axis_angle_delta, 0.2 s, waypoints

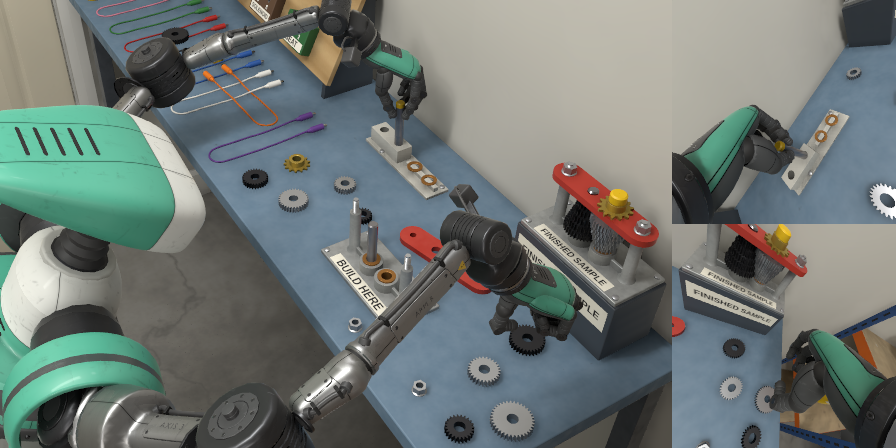R 707 -282 134, -1 0 -100, 99 -13 -1, 24, tips 17 20 107, 16 74 107, 6 44 74, -10 40 66, -21 39 60. L 737 265 106, 5 -2 -100, -97 25 -6, 7, tips 15 -34 124, 21 -55 126, 4 -58 125, -12 -51 122, -28 -53 109. Base. Camera 230 -916 1001, 23 70 -67, 95 -31 1

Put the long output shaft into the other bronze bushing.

right position: 0.0 0.0 -0.1; rotation: 0.20 0.97 0.13 0.2; gripper: 2.4; thumb: 0.0 0.0 0.0; index: 0.0 -0.1 0.1; middle: 0.0 0.0 0.0; ring: 0.0 -0.1 -0.1; little: 0.0 0.0 -0.1
left position: -1.4 -3.1 6.7; rotation: 0.67 0.05 -0.74 0.3; gripper: 0.0; thumb: 0.2 -1.4 -0.4; index: -0.1 0.8 -0.3; middle: 0.0 0.4 -0.2; ring: 0.0 0.0 0.0; little: 0.0 0.0 0.0
base: 0.0 0.0 0.0
